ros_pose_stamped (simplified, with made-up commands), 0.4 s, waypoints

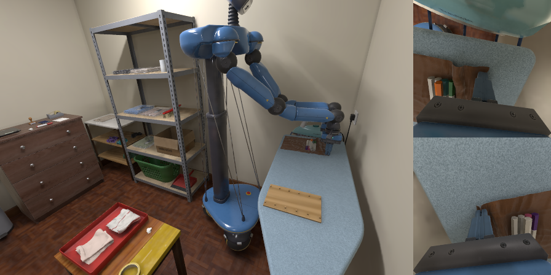R 612 3 893, -1 0 -100, -100 -2 1, 2. L 604 166 893, -1 0 -100, 100 2 -1, 0. Base. Camera 535 -1164 1476, -50 76 -41, 85 52 -8
right_pose: {position: {x: 0.6119, y: 0.0030, z: 0.8925}, orientation: {x: 0.715, y: -0.699, z: -0.004, w: 0.005}}
right_gripper: {position: 0.0017}
left_pose: {position: {x: 0.6040, y: 0.1665, z: 0.8926}, orientation: {x: -0.699, y: -0.716, z: 0.004, w: 0.006}}
left_gripper: {position: 0.0000}
base: {forward: 0.0000, left: 0.0000, turn_left: 0.000}

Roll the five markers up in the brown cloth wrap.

right_pose: {position: {x: 0.6081, y: 0.0023, z: 0.8872}, orientation: {x: 0.715, y: -0.699, z: -0.007, w: 0.009}}
right_gripper: {position: 0.0040}
left_pose: {position: {x: 0.6018, y: 0.1668, z: 0.8891}, orientation: {x: -0.699, y: -0.715, z: 0.009, w: 0.009}}
left_gripper: {position: 0.0070}
base: {forward: -0.0001, left: 0.0000, turn_left: 0.000}
